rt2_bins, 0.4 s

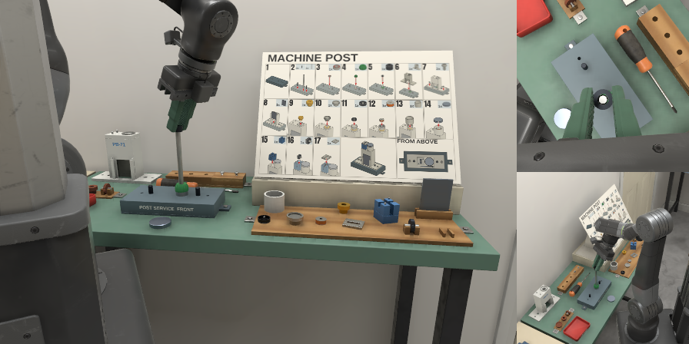R 265 -249 183, 41 22 -88, 48 -88 0, 18. Camera -490 -96 303, 88 -39 -28, -40 -91 -1

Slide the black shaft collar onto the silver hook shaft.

0 128 128 112 128 128 128 232
